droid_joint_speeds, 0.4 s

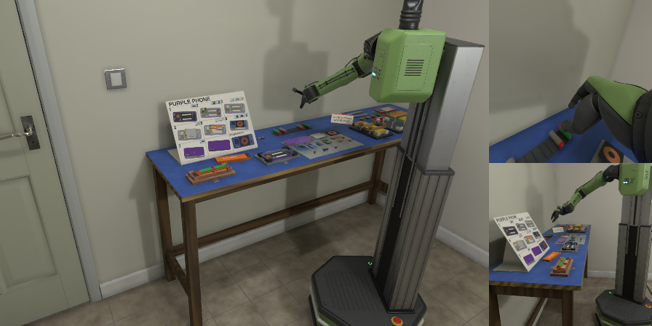R joints -31 66 109 -104 149, 275 -614 175, 19 -56 -81, -49 -77 41, 18, tips 15 24 124, 15 70 126, 7 43 74, -10 40 66. Torso joints 816. Base. Camera 606 1267 722, 0 -90 -44, -100 0 1

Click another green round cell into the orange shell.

[0.01, -0.01, 0.00, 0.00, -0.01, 0.81, 0.000, 0.000, 0.000, 0.000, 0.000, 0.000, 0.000, 0.000, 0.000, 0.000, 0.000, 0.000, 0.000, -0.006, 0.000, -0.202]
